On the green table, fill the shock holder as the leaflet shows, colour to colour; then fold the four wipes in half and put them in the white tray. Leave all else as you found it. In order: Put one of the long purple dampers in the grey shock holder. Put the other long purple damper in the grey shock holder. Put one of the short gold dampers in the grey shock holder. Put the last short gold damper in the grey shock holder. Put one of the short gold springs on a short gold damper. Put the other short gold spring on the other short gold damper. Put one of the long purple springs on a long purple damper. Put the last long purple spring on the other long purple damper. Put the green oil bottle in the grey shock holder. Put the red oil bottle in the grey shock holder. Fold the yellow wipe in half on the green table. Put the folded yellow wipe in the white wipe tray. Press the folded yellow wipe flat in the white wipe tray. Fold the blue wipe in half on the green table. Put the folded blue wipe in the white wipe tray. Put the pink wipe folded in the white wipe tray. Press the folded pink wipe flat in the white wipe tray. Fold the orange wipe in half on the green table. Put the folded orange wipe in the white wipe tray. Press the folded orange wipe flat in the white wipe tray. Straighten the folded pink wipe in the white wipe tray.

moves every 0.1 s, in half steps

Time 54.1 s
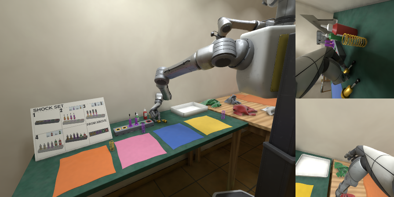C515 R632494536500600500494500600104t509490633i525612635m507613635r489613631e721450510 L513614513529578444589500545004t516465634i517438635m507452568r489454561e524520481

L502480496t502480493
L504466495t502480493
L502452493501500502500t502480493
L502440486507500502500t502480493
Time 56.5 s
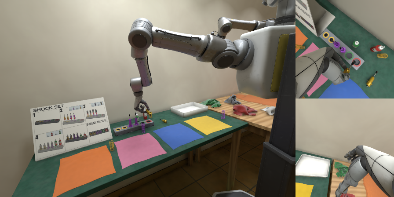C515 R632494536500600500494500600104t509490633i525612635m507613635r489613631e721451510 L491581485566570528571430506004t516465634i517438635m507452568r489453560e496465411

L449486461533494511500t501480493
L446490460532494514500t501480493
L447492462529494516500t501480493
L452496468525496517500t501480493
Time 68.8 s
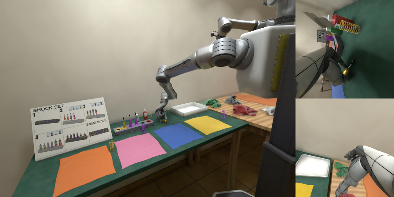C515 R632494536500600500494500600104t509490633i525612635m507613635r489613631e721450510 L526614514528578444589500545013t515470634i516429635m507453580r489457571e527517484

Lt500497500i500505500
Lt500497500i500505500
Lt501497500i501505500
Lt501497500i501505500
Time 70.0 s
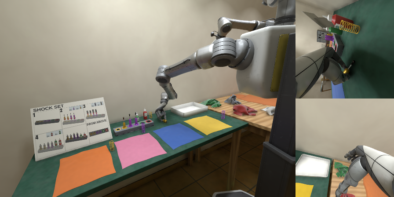C515 R632494536500600500494500600104t509490633i525612635m507613635r489613631e721450510 L526614514528578444589500545004t516466634i517438635m507453575r489457567e527517484

Lt502479493m500500497r500500497
Lt502479493m500500497r500499497
Lt502479493m500500497r500499497
Lt502479493m500500497r500499497
Lt502479493m500500497
Lt502479493m500499497r500499498
Lt502479493
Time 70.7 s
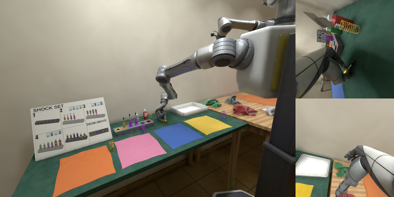C515 R632494536500600500494500600104t509490633i525612635m507613635r489613631e721450510 L526614514528578444589500545004t516465634i517438635m507452568r489455561e527517484

Lt502479493r500498499
Lt502479493
L502490499t502479493
L503480498t502479493
L504466495t502479493
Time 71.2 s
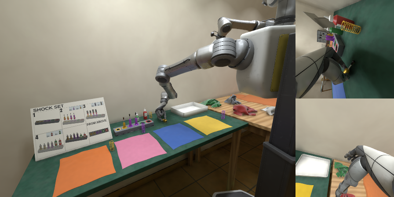C515 R632494536500600500494500600104t509490633i525612635m507613635r489613631e721450510 L526613514528578444589500545004t516465634i517438635m507452568r489453560e526516484

L501452492503500500500t502479493
L501438484507500502500t502479493
L498428474512500506500t502479493
L496438471516498498500t502479493
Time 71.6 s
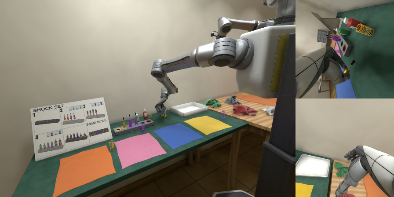C515 R632494536500600500494500600104t509490633i525612635m507613635r489613631e721450510 L525601511526582448589500545004t516465634i517438635m507452568r489453560e517505479

L491462474517494483500t502479493
L485476479516494474500t502479493
L480480480517494473500t502479493
L479482478520492473500t502479493
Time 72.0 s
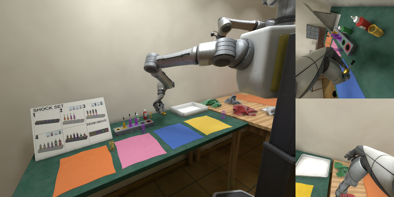C515 R632494536500600500494500600104t509490633i525612635m507613635r489613631e721450510 L523595507541582460586480547004t516465634i517438635m507452568r489453560e507497466

Re498504501 L480480475522490472500t502479493e465466439
L478480474523490473500t502479493
L477480475525490477500t502479493
L476480473525488480500t502479493
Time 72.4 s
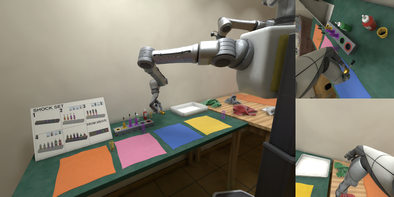C515 R632494536500600500494500600104t509490633i525612635m507613635r489613631e721450510 L518591502559578478576455547004t516465634i517438635m507452568r489453560e499489451

L473482473526488481500t502479493
L473482473527488483500t502479493
L472484471527488483500t502479493
L468484469529488486500t501479493
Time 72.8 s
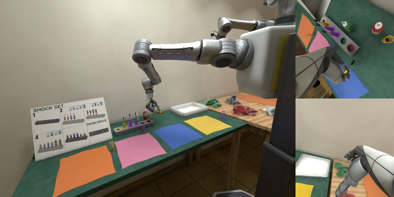C515 R632494536500600500494500600104t509490633i525612635m507613635r489613631e721451510 L513587498570571499565437543004t516465634i517438635m507452568r489453560e495482435

L465486466529486489500t501479493
L462486466531486492500t501479493
L461484464531486495500t501479493
L456484460532486499500t501479493
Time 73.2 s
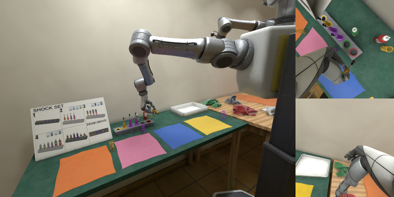C515 R632494536500600500494500600104t509490633i525612635m507613635r489613631e721451510 L504584492574564522556424532004t516465634i517438635m507452568r489453560e494473421

L452484458531486502500t501479493
L448484456529486506500t501479493
L445484456528484512500t501479493
L445486456528486514500t501479493
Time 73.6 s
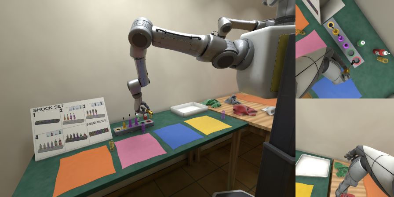C515 R632494536500600500494500600104t509490633i525612635m507613635r489613631e721451510 L492581484568559544557420520004t516465634i517438635m507452568r489453560e496465410

L445488456527486517500t501479493
L442490458525486521500t501479493
L441492456522488523500t501479493
L446494460519490523500t501479493
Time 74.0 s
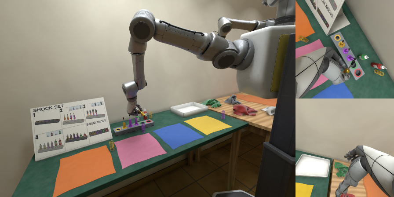C515 R632494536500600500494500600104t509490633i525612635m507613635r489613631e721451510 L478579476554558561567426511004t516465634i517438635m507452568r489453560e498459404

L455496469514492522500t501479493
L460496475511492519500t501479493
L454500474511492522500t501479493e498500521
L440504472510492527500t501479493e494510522
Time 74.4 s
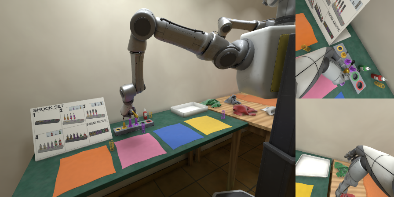C515 R632494536500600500494500600104t509490633i525612635m507613635r489613631e721451510 L468579471541559570577436508004t516465634i517438635m507452568r489453560e499458405

L430512469509490533500t501479493
L431512476510492535500t501479493
L437516482509492533500t501479493
L447516489509492533500t501479493
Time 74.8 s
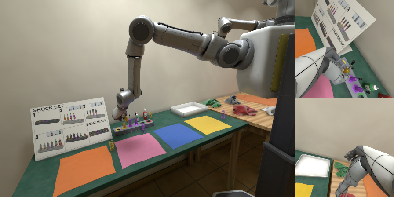C515 R632494536500600500494500600104t509490633i525612635m507613635r489613631e721451510 L452583466523561576589456509004t516465634i517438635m507452568r489453560e496464408

L459518498510494535500t501479493
L469520505510494535500t501479493
L478522511508494531500t501479493
L483524515507494530500t501479493
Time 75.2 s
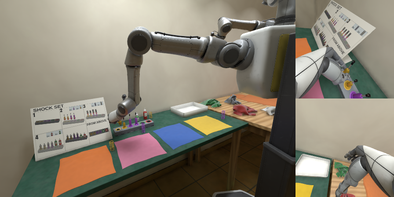C515 R632494536500600500494500600104t509490633i525612635m507613635r489613631e721451510 L443587467504559581597479510004t516465634i517438635m507452568r489453560e494474409

L486522515507494527500t501479493
L491518514507494522500t501479493
L495512514506496518500t501479493
L500510510504496512500t501479492
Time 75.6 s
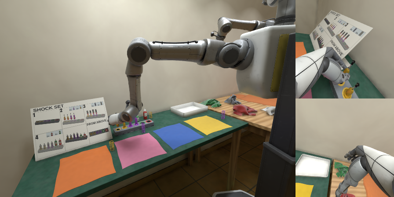C515 R632494536500600500494500600104t509490633i525612635m507613635r489613631e721451510 L440592470492555583599495513004t516465634i517438635m507452568r489453560e492484411

L501504504501498509500t501479492
Lt501479492
L502498499t501479493
Lt501479493
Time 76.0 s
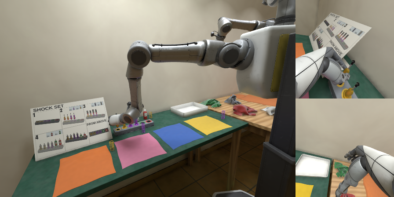C515 R632494536500600500494500600104t509490633i525612635m507613635r489613631e721451510 L439593471489554583599499514004t516465634i517438635m507452568r489453560e492487411

Lt501479493
L502500499502498499500t501479493
L503506498503500498500t501479493
L503512498504500499500t501479492
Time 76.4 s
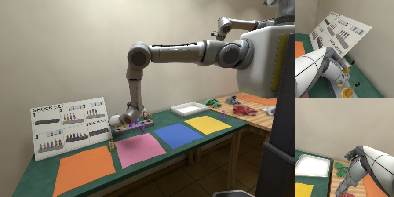C515 R632494536500600500494500600104t509490633i525612635m507613635r489613631e721451510 L439594471489553584599498514004t516465634i517438635m507452568r489453560e492488411

L503514498504500499500t501479492
L502512499t501479492
L502512499t501479493
L502512499t501479493
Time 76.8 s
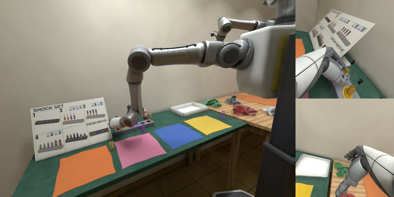C515 R632494536500600500494500600104t509490633i525612635m507613635r489613631e721451510 L439597472489552585599497514004t516465634i517438635m507452568r489453560e492492411

L502512499t501479493
L502512499t501479493
L503514498t501479492
L503512498t501479492i503518493
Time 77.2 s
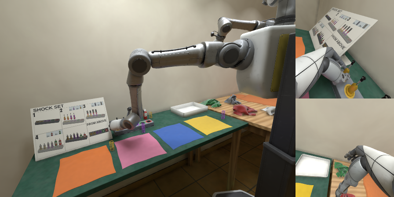C515 R632494536500600500494500600104t509490633i525612635m507613635r489613631e721451510 L439601472489552585599497514004t516465634i517438635m507452568r489453560e492495412

L500510497t501479492
L500506497t501479493
L503502498t501479493
Lt501479493
Lt501479493
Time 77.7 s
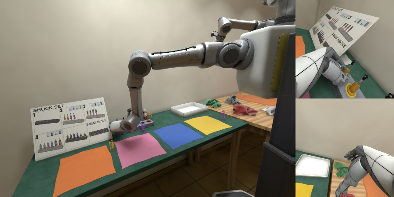C515 R632494536500600500494500600104t509490633i525612635m507613635r489613631e721451510 L439603471489552585599497514004t516465634i517438635m507452568r489453560e492497412

Lt501479493
Lt500489497i501510497
Lt500500499i500501500
Lt500501500i500499500
hold
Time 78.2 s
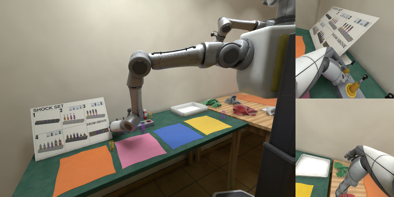C515 R632494536500600500494500600104t509490633i525612635m507613635r489613631e721451510 L439603471489552585599497514007t516467634i517436636m507452568r489453560e492497412

Lt500500499i500499500
Lt500500499i500499500
Lt499504500i499495500m500500501
Lt499505501i499492500m500499504r500502505
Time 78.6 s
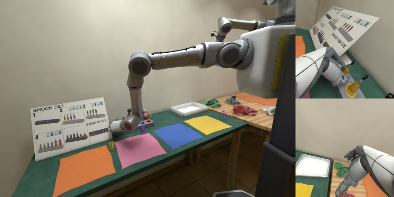C515 R632494536500600500494500600104t509490633i525612635m507613635r489613631e721451510 L439603471489552585599497514009t516468633i517434636m507452568r489453560e492497412

Lt499504501i499494500m500500505r500503507
Lt500500501m500501508r500503507
Lr500501506
Lm499500504r500500504
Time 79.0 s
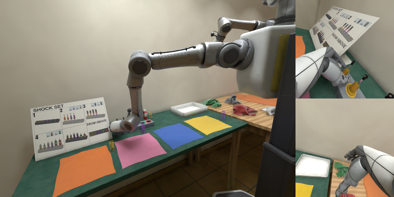C515 R632494536500600500494500600104t509490633i525612635m507613635r489613631e721451510 L439603471489552585599497514015t515471635i516428636m507453576r489457568e492497412

Lm499500502
Lm500500502
Lm500500502r500500501
Lm500500502
Lm500500502
L502492493
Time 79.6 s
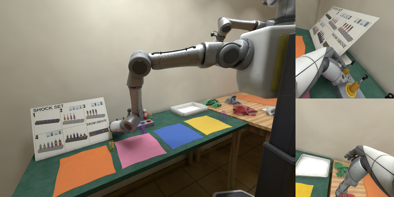C515 R632494536500600500494500600104t509490633i525612635m507613635r489613631e721451510 L439602471489552585599497514014t515471635i516428636m507453580r489456571e492497412

L504482482
L506468471499500498500
L506456461
L507448455492500496500
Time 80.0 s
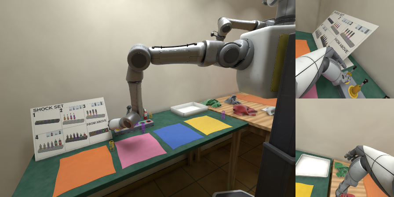C515 R632494536500600500494500600104t509490633i525612635m507613635r489613631e721451510 L440596465490553584599497514014t515471635i516428636m507453580r489456571e492490410

L506444451480500490500
L507454448471502487500
L505474446467506489500
L503488446469510491500
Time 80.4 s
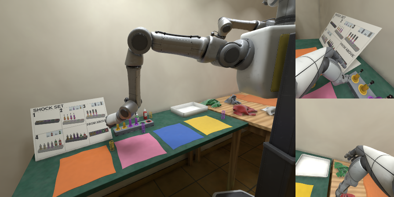C515 R633494536500600500494500600104t509490633i525612635m507613635r489613631e721451510 L441589453496570571599492513014t515470635i516428636m507453580r489456571e494473408

L499494448470514492500
L497494452469518495500
L498494457472520498500
L501496460473522500500
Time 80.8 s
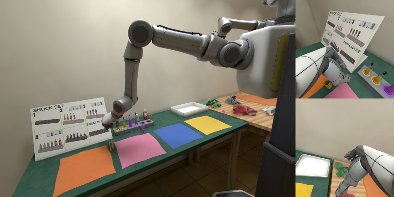C515 R632494536500600500494500600104t509490633i525612635m507613635r489613631e721451510 L441589442507584554600491502014t515470635i516428636m507453580r489456571e496466407

L501496464474524502500
L500496470477526502500
L500498473480528503500
L498498474482530506500
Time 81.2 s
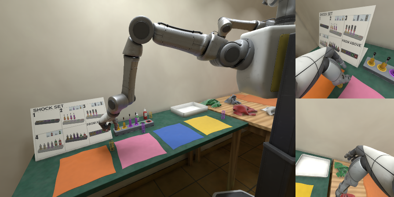C515 R632494536500600500494500600104t509490633i525612635m507613635r489613631e721451510 L441589435514592536598492483014t515470635i516428636m507453580r489456571e496463406

L499498478485530506500
L500498480486530505500
L501498482488530507500
L501500484489532508500
